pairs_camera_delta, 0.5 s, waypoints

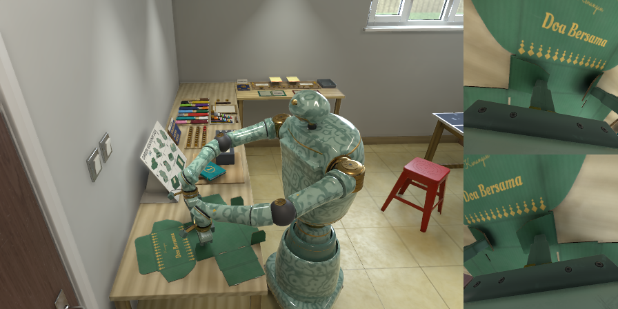R -170 295 1394, 8 94 32, -37 -27 89, 0. L -120 364 1274, -7 73 68, -35 -65 67, 0. Base. Camera 990, 0 -86 -50

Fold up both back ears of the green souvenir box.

R: position x=+52 y=-72 z=+10 rotation rx=+4.6 ry=-0.9 rz=+1.6 | L: position x=+67 y=-54 z=-28 rotation rx=-4.6 ry=+0.7 rz=-1.1 grip=+1 | base forward=+0 left=+0 turn_left=+0.0
